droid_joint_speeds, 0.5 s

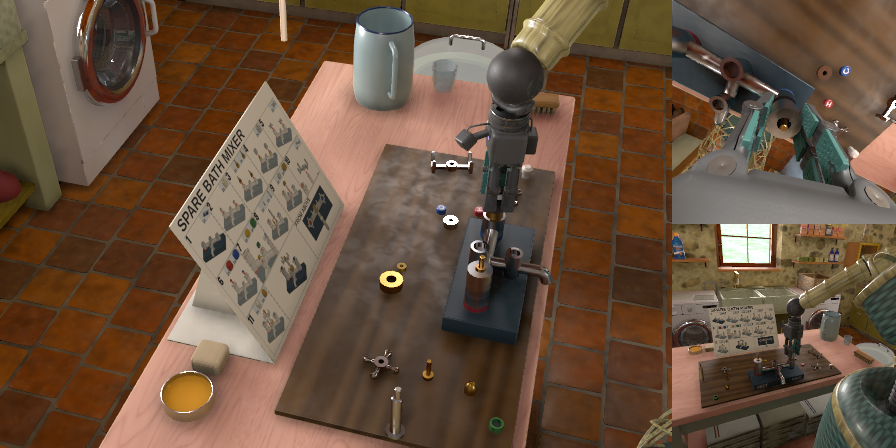R joints 156 24 26 120 -39 -54 41, 605 -156 1000, 0 0 -100, 3 -100 0, 37. Torso joints 516. Base. Camera 796 1008 1925, 6 -75 -65, -100 -7 0

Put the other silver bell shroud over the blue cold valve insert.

[-0.03, -0.01, -0.02, 0.01, -0.02, 0.05, 0.01, 1.00, 0.000, 0.000, 0.000, 0.000]
